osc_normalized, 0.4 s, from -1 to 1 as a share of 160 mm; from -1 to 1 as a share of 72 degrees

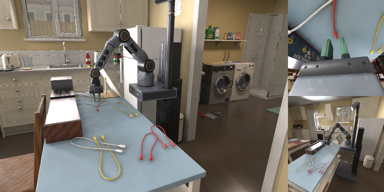R 490 115 75, 1 16 -99, -100 4 0, 22. Base. Camera 658 1391 472, -37 -89 -28, -92 38 1

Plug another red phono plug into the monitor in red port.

[0.009, -0.011, -0.263, 0.000, -0.001, 0.007, 0.54, 0.000, 0.000, 0.000]
